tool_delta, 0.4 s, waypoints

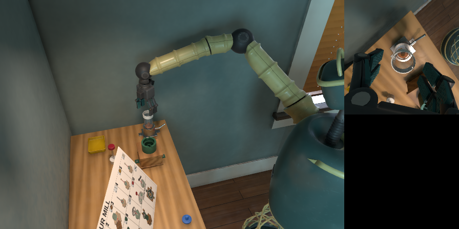R -139 917 1162, -1 100 0, 75 1 -66, 81. Base. Camera 1099, 0 64 77, 100 0 0

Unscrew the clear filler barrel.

R501501508500500500497 B500500500
